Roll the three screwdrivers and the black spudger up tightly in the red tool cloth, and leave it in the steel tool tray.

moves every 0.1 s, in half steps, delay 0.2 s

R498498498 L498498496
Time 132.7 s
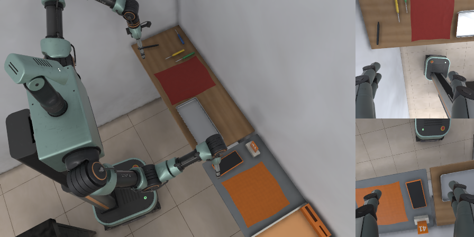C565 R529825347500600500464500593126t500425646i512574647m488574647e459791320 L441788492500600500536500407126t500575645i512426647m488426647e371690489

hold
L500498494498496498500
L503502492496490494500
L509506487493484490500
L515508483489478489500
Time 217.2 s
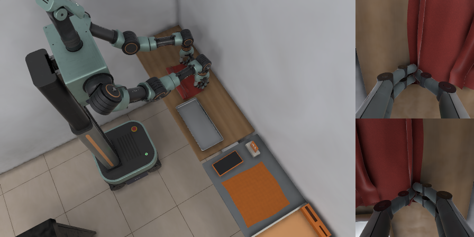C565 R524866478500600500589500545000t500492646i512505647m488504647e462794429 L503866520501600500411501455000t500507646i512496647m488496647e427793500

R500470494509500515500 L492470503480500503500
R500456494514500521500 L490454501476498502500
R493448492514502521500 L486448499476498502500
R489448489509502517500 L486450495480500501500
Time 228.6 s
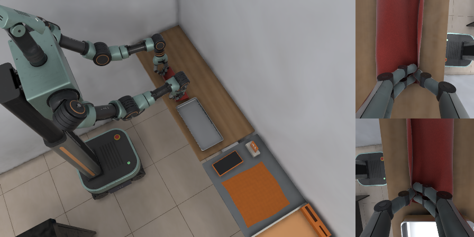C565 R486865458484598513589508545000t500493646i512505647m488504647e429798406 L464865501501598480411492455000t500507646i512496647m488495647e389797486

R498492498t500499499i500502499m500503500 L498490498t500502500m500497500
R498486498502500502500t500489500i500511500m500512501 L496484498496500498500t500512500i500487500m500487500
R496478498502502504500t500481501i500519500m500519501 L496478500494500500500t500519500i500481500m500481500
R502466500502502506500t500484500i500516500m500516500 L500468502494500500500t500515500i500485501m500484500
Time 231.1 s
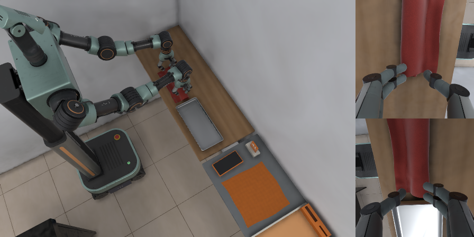C565 R495857462495600502589503545032t500475646i512524646m488524646e434789412 L474858506499600496411497455032t500525645i512476647m488476646e398786487

R500526496 L496514500
R498516498
R496508496 L494498498
hold
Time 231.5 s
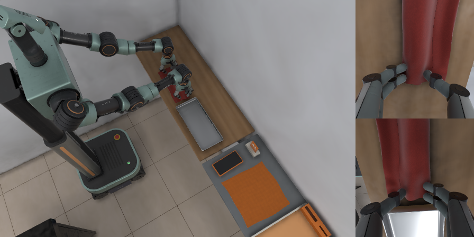C565 R497865461500600500589500545032t500475646i512524646m488524646e436788413 L475866507500600500411500455032t500525645i512476647m488476646e401781489

hold
hold
hold
Lm500499501
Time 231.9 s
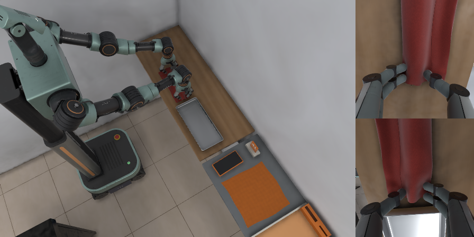C565 R497866461500600501589500545032t500475646i512524646m488524646e436787413 L475866507500600500411500455032t500525645i512476647m488476646e402781489

hold
hold
hold
hold
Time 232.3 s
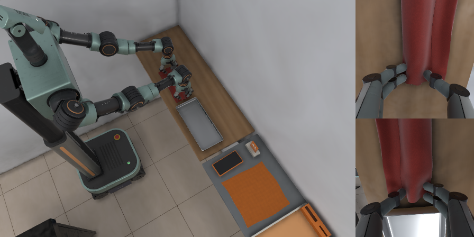C565 R497866461500600501589500545032t500475646i512524646m488524646e436787413 L475866507500600500411500455032t500525645i512476647m488476647e401781489

hold
hold
hold
Lm500499500
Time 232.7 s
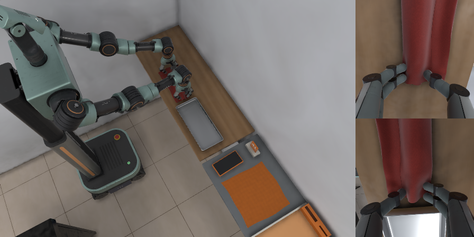C565 R497866461500600501589500545032t500475646i512524646m488524646e436787413 L475866507500600500411500455032t500525645i512476647m488476647e401781489

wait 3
L494498498
R496502498t500503500i500498500m500498500 L494500498t500498500i500503500m500502500
R496504498t500506500i500495500m500495500 L494502498t500495500i500506500m500505500
R498504496
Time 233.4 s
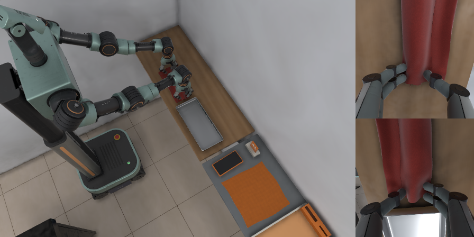C565 R497866461500600501589500545032t500475646i512524646m488524646e436787413 L475866507500600500411500455032t500525645i512476647m488476647e402781489

Rt500506500i500496500m500495500 Lt500496500i500506500m500504500
R496506496t500506500i500496500m500495500 L494502498t500496500i500506499m500504500
Rt500505500i500496500 Lt500496500i500506499m500504500
R496504496t500505500i500496501m500496501 Lt500496500i500506500m500504501
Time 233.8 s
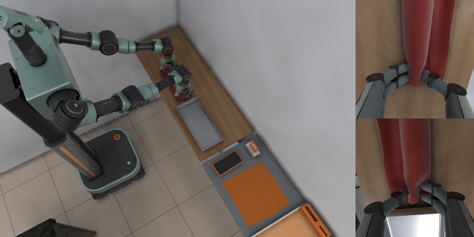C565 R497866461500600501589500545022t500480646i512520646m488520646e437786413 L475866507501600500411501455023t500521645i512481647m488481646e402779489

Rt500505500i500496501m500496501 L492502499t500496500m500503501
Rt500505500i500496500m500495500 L492504499t500496500i500505500m500503501
R494504494498500500500t500505500i500495500m500494500 Lt500495500i500506499m500504500
Rt500505500i500495500m500494500 Lt500495500i500506500m500504501
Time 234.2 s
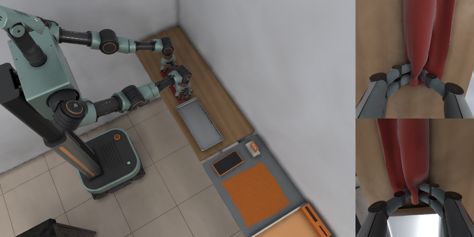C565 R497866461500600501589499545012t500487646i512516647m488515647e437786413 L476866507501600500411501455013t500516645i512487647m488485646e403778490

Rt500505500i500495500m500495500 L490502497t500495500i500505500m500504501
R496506496t500506500i500495500m500494500 Lt500495500i500505500m500504501
Rt500506500i500495500m500494500 Lt500494499i500507499m500505500
R496506494t500501499i500495500m500494499 Lt500498499i500507499m500506500
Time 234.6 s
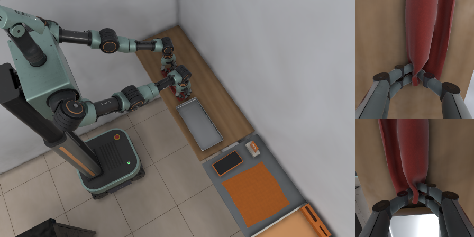C565 R497866461501600501589499545002t500491646i512512647m488509647e436786413 L476866507501600500411501455006t500512646i512490647m488490647e403777490

R496506494i500494500m500497499 Li500508499m500501500
R496506494i500493499 Lt500494498i500505498m500503499
R496504494t500503499i500498499m500497499 L490506499t500489496i500507496m500506497
Rt500507497i500496498m500495498 Lt500485494i500509495m500509496
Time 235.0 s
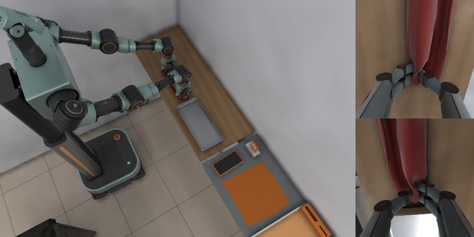C565 R497866461501600501589499545000t500491647i512509648m488507648e437786413 L476866507501600500411501455003t500513647i512493648m488492647e403777490

Rt500512495i500493496m500492496 L490502499
Rt500514494i500491496m500489495
Ri500491496
R496504494
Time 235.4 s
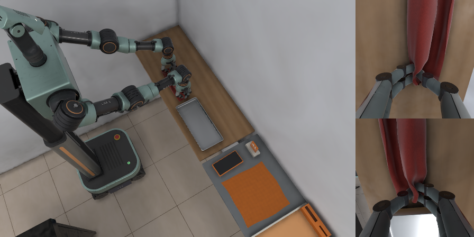C565 R497866461500600501589499545000t500492646i512508647m488507647e436786413 L476866507501600500411501455000t500511646i512494647m488493646e403778490

hold
hold
hold
hold
